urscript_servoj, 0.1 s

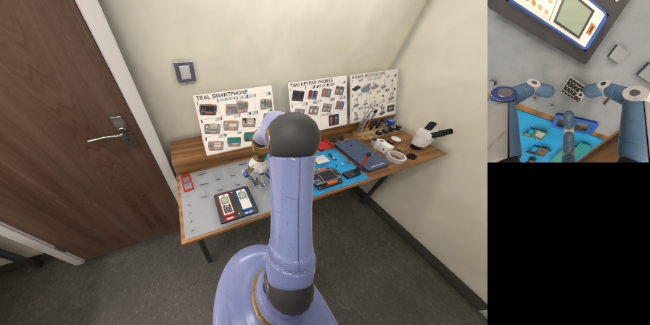R joints 13 23 -2 108 2 48 -16, 486 -106 38, 2 0 -100, 100 1 2, 47, tips 0 -32 132, 28 16 133, -27 16 132. Torso joints 382. Base. Camera 18 124 648, 68 -23 -69, -32 -95 0
servoj([0.2195, 0.4033, -0.0351, 1.8837, 0.0280, 0.8350, -0.2823])
rq_move(170)
set_thumb([0.000, -0.032, 0.132])
set_index([0.028, 0.016, 0.133])
set_middle([-0.027, 0.016, 0.132])
set_torso([0.382])
set_base([0.000, 0.000, 0.0000])

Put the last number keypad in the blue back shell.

servoj([0.2489, 0.3920, -0.0176, 1.9580, 0.0684, 0.7086, -0.3272])
set_index([0.027, 0.016, 0.132])
